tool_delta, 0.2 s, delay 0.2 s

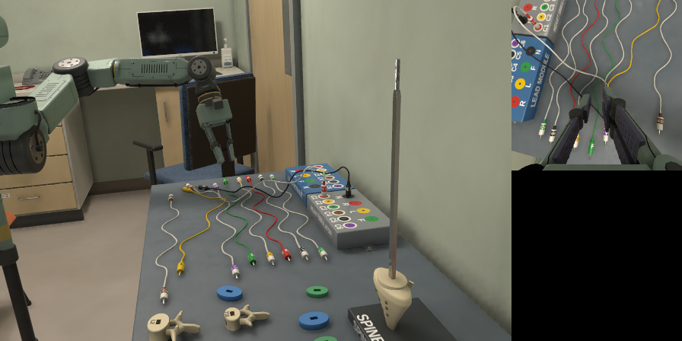R -103 344 1243, 21 90 -39, -94 8 -33, 19. Base. Camera 1221, -2 30 95, 100 6 0

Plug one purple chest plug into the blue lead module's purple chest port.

R438521512491468510500 B500500500
